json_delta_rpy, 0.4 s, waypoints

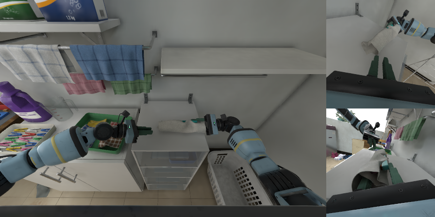R 536 -170 916, 0 100 -1, 90 0 44, 41. L 483 70 933, 30 -86 -42, -92 -37 12, 13. Base. Head 0 43. Camera 152 0 1398, 73 0 -68, 0 -100 0

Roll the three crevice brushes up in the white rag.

{"right": {"position": {"x": -1.7, "y": -0.1, "z": -7.7}, "rotation": {"roll": -0.1, "pitch": 11.8, "yaw": 0.0}, "grip": 0.29}, "left": {"position": {"x": -0.1, "y": -0.1, "z": 0.1}}, "base": {"forward": 0.0, "left": 0.1, "turn_left": 0.0}, "head": {"pan": -0.1, "tilt": 0.0}}
